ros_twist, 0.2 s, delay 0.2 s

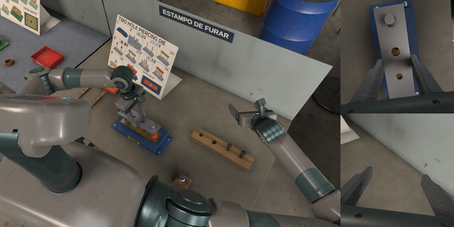R 646 -330 207, 74 35 -58, 42 -91 0, 100. L 481 97 125, -3 -13 -99, -97 23 0, 54. Base. Camera -22 -252 1051, 52 20 -83, 34 -94 -1

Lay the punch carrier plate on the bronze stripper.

right_twist: {linear: {x: 0.000, y: 0.000, z: 0.000}, angular: {x: 0.00, y: 0.00, z: 0.00}}
right_gripper: {position: 0.100}
left_twist: {linear: {x: 0.000, y: 0.001, z: -0.022}, angular: {x: 0.04, y: 0.00, z: 0.00}}
left_gripper: {position: 0.066}
cmd_vel: {linear: {x: 0.000, y: 0.000}, angular: {z: 0.00}}
